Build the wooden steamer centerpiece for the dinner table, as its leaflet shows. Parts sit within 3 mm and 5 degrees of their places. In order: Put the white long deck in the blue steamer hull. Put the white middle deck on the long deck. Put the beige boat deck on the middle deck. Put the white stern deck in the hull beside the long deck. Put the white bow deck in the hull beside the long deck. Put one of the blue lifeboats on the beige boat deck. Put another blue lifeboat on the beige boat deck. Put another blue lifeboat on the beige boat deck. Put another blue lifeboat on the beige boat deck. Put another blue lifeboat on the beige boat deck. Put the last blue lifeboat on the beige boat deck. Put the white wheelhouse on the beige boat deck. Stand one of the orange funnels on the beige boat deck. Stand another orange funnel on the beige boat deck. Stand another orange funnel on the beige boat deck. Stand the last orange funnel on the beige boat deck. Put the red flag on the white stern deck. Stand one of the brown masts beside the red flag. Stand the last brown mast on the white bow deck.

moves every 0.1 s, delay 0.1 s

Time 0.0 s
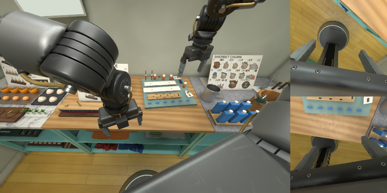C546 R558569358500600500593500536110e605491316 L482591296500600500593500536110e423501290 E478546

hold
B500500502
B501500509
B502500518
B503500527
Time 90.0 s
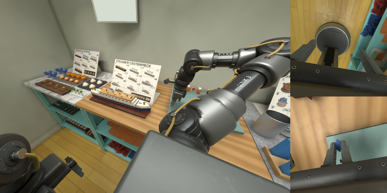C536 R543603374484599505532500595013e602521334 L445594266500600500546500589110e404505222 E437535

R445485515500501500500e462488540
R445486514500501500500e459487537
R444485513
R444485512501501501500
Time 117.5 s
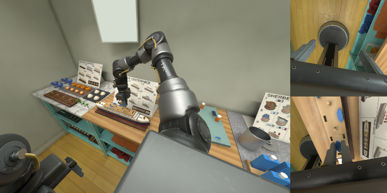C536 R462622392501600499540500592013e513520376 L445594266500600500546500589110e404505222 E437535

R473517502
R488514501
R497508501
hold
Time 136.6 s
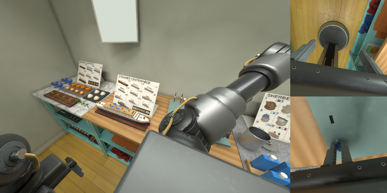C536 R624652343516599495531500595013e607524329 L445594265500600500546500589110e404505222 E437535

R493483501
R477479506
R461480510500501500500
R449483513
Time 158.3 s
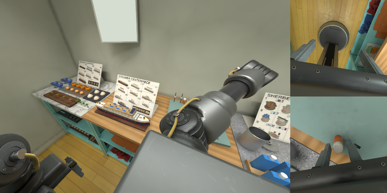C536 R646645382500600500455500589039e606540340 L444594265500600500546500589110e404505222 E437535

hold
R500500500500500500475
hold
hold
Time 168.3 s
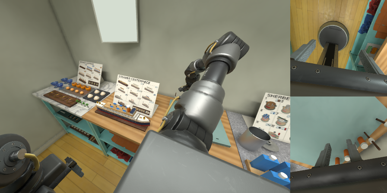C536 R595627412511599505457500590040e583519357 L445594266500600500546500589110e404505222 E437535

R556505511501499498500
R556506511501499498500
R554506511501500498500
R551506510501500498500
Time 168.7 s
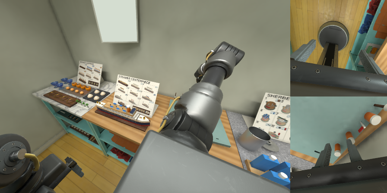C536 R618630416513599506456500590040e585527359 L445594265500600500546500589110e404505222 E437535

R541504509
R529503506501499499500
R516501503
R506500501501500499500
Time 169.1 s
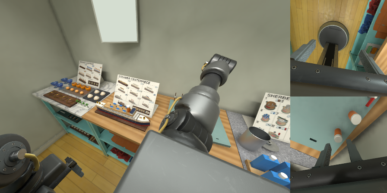C536 R633632419514599507455500589040e586538362 L444594265500600500546500589110e404505222 E437535

R501499500
hold
hold
R500511499
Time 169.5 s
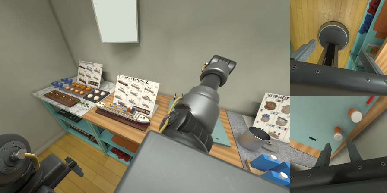C536 R634632420515599508455500589040e586539362 L445594266500600500546500589110e404505222 E437535

R500523499
R499530500
R500528501
R501521500
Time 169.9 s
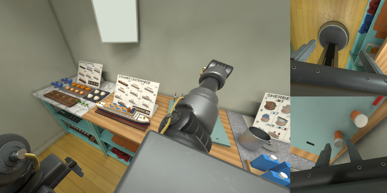C536 R634641420515599507455500589040e587545363 L445594265500600500546500589110e404505222 E437535

R500515500
hold
hold
R500499499
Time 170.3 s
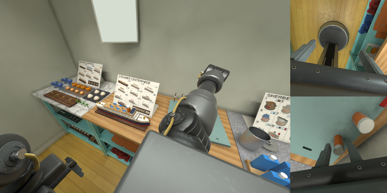C536 R634646420515599508455500589040e586550364 L445594265500600500546500589110e404505222 E437535

R500500499500500500474
R500500499
hold
hold
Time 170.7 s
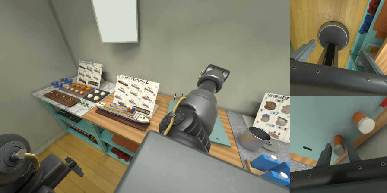C536 R634646420515599507455500589029e587550364 L445594265500600500546500589110e404505222 E437535

hold
hold
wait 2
R492491497500498500500
R483483493500496500500
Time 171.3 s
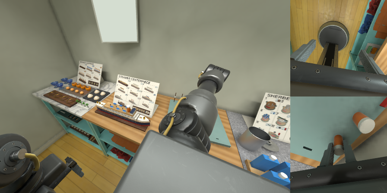C536 R634646419515599507455500589024e587550364 L445594265500600500546500589110e404505222 E437535

R469479488500493499500
R456480484500489500500
R448482483500487501500
R447485482500487501500
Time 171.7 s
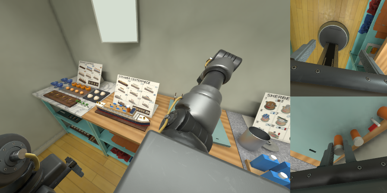C536 R620638415515598510444500583024e587534360 L445594266500600500546500589110e404505223 E437535

R447487482500487501500
R448488482499487501500
R449488481499488501500
R448488481500488500500
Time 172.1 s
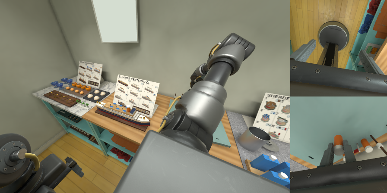C536 R598632407513598512430500571024e586520354 L445594265500600500546500589110e404505222 E437535

R448488481500488500500
R448489481499487501500
R447489481499487501500
R448488482500487500500
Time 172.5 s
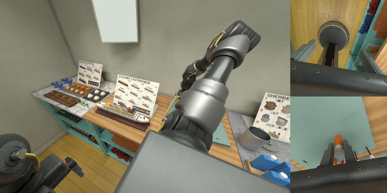C536 R576628400510598514418500557024e582511352 L445594266500600500546500589110e404505222 E437535

R448488483500487500500
R447488483499488501500
R446488485499487501500
R447488487500487500500
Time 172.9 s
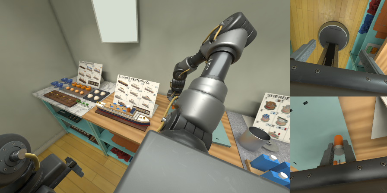C536 R555622393507599516409500542024e578506352 L445594266500600500546500589110e404505222 E437535

R447489489500487500500
R445488490500487500500
R445488492499487501500
R445488494499487501500
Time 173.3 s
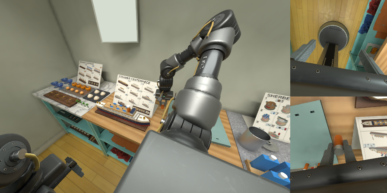C536 R532617389505598517403501524024e569505357 L445594265500600500546500589110e404505222 E437535

R445488497500487501500
R444488499500487500500
R444488501500487500500
R443488503500487501500
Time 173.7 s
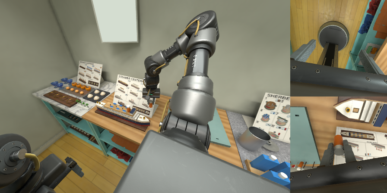C536 R510613388502599517400501505024e556504363 L444594265500600500546500589110e404505222 E437535

R445488505500487501500
R445487507500487501500e454490502
R444489508500487501500
R444492508500487501500
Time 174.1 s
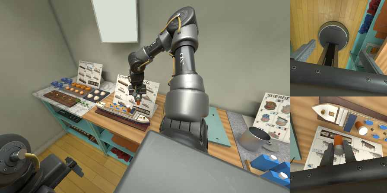C536 R487608390498599517401501487024e538502366 L445594265500600500546500589110e404505222 E437535

R444499508500487500500e458508506
R446507508500487500500e461519511
R456520507500490501500e467526514
R468528506500493501500e471524511
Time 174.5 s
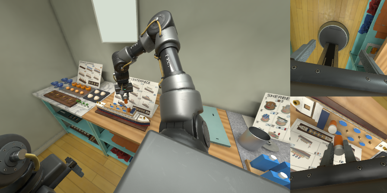C536 R464609393496599516405501469024e520504369 L445594266500600500546500589110e404505223 E437535

R482528504501496501500
R493521501501498501500
R499510500
hold
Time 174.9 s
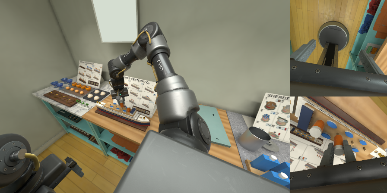C536 R458619394494599516407500464024e510512372 L445594265500600500546500589110e404505222 E437535

R501500500
hold
hold
R501501500
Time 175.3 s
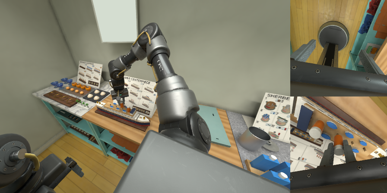C536 R458619395494599516407500464024e510513372 L445594265500600500546500589110e404505222 E437535

R502502499
R502504499
R501504499499500500500
R500504500
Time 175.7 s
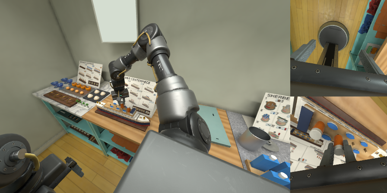C536 R458621394494599516407500464024e510513373 L445594266500600500546500589110e404505222 E437535

R500504500
R500504500
R500505500
R500505500
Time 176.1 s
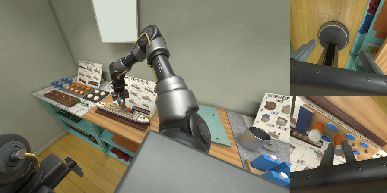C536 R458622395494599515407500464024e510514373 L445594266500600500546500589110e404505222 E437535

R500505500
R500505499
R500505499
R500504499
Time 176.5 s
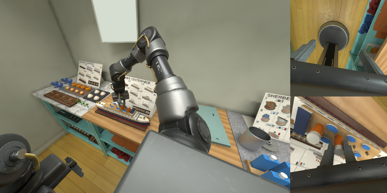C536 R458625394494599515407500464024e509515374 L445594265500600500546500589110e404505222 E437535

R500503500
R500502500
hold
hold
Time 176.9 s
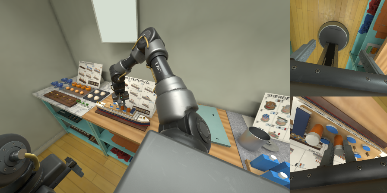C536 R458625395494599515407500464024e509516374 L444594266500600500546500589110e404505223 E437535

R500502500500500500513
hold
hold
hold
R500499500
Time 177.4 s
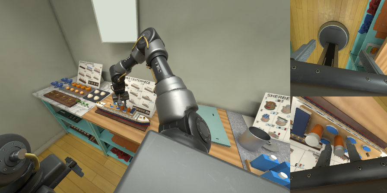C536 R458626394494599515407500464037e508516374 L445594265500600500546500589110e404505222 E437535

R501491500
R501483499
R500479499
R502478499500500500503
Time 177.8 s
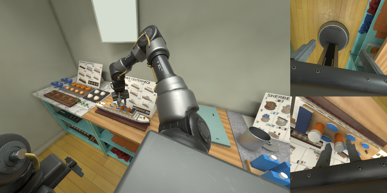C536 R458622394494599515407500464037e510514373 L445594265500600500546500589110e404505222 E437535

R514474499
R529472498501499500500
R544479497
R554491496502499500500
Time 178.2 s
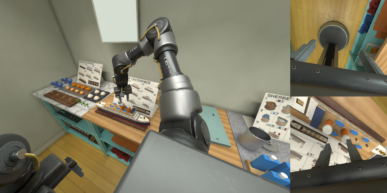C536 R466611394493598516407500463040e519508371 L445594265500600500546500589110e404505222 E437535

R559501496502499500500
R558505497
R558508498501499500500
R558509500502499500500
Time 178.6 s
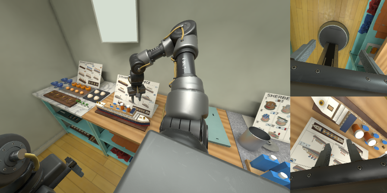C536 R489611392492598518407500462040e543510371 L445594265500600500546500589110e404505222 E437535

R558509502502499500500e557513486
R558509504502499500500e550503479
R558509507502499500500e543495474
R558509510
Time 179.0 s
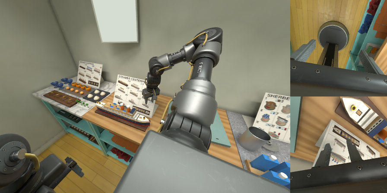C536 R512615393491597521408500460040e567516365 L444594265500600500546500589110e404505222 E437535

R558509512502500500500
R557509514502499501500
R557508516502499501500
R556508517
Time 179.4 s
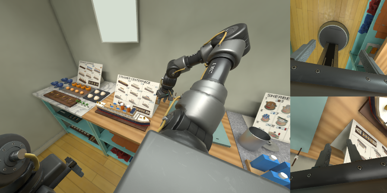C536 R536619399489597523409499459040e581513354 L445594266500600500546500589110e404505222 E437535

R555508517502500500500
R554508518502499500500
R554508520502499500500
R554508520502499501500
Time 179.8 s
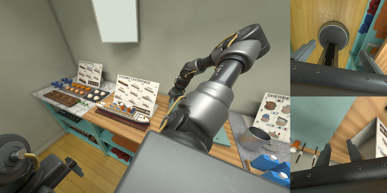C536 R559622406488596525409500458040e589514347 L445594266500600500546500589110e404505222 E437535

R555508520502499501500
R555508519502499500500
R554509519502499500500
R553509519502499501500
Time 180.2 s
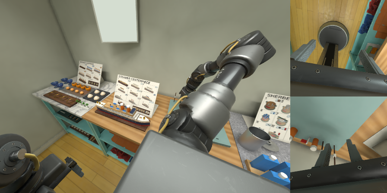C536 R582626414487595527410500457040e593518345 L444594265500600500546500589110e404505222 E437535

R554508520
R554508520502500500500
R551508519503500500500
R547507517502499500500
